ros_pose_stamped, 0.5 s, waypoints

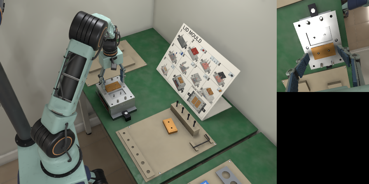R 322 363 115, 0 -1 -100, -99 -17 0, 90. Base. Camera 115 -566 1059, 23 64 -73, 94 -33 1
pose: {position: {x: 0.3223, y: 0.3633, z: 0.1154}, orientation: {x: 0.764, y: -0.645, z: 0.004, w: 0.006}}
gripper: {position: 0.0898}
base: {forward: 0.0000, left: 0.0000, turn_left: 0.000}

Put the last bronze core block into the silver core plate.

pose: {position: {x: 0.3960, y: 0.2665, z: 0.1293}, orientation: {x: 0.557, y: -0.830, z: 0.002, w: 0.005}}
base: {forward: 0.0001, left: -0.0001, turn_left: 0.000}
